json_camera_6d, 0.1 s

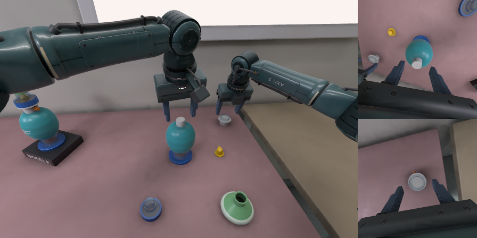R 192 -33 657, -2 64 77, 99 -7 8, 68. L 4 -14 451, 2 66 75, -97 18 -13, 59. Base. Camera 432, 0 -80 -59
{"right": {"position": [0.192, -0.033, 0.657], "rotation": [-0.104, -0.768, 0.632, 0.994, -0.066, 0.083], "gripper": 0.068}, "left": {"position": [0.004, -0.014, 0.451], "rotation": [0.225, 0.732, -0.643, -0.974, 0.181, -0.134], "gripper": 0.059}, "base": [0.000, 0.000, 0.000]}

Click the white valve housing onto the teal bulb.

{"right": {"position": [0.191, -0.018, 0.674], "rotation": [-0.104, -0.768, 0.632, 0.994, -0.068, 0.082], "gripper": 0.068}, "left": {"position": [-0.014, -0.011, 0.455], "rotation": [0.439, 0.542, -0.716, -0.851, 0.506, -0.138], "gripper": 0.099}, "base": [0.000, 0.000, 0.000]}
